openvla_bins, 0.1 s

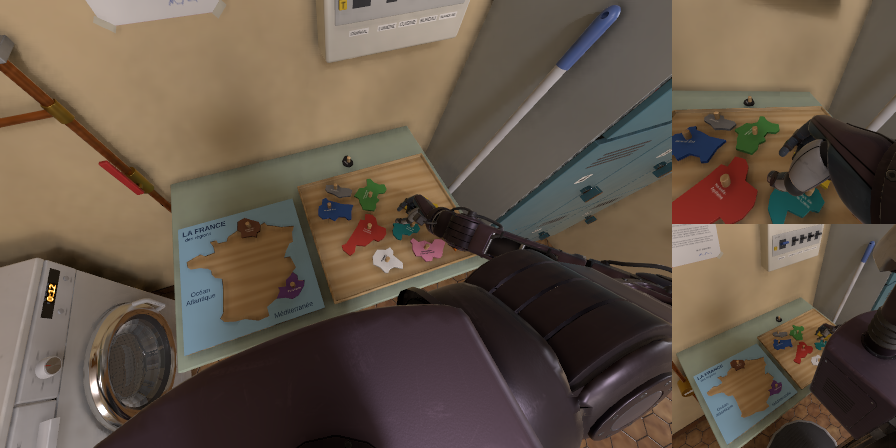R 172 -26 676, -53 27 80, 23 -87 44, 12, tips 13 22 104, 13 57 105, 6 37 62, -9 34 55, -18 33 50. Camera 1545, 0 -45 -89

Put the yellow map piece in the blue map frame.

144 122 132 128 134 141 40 128 128 128 128 128 128 128 128 128 128 128 128 128 128 128
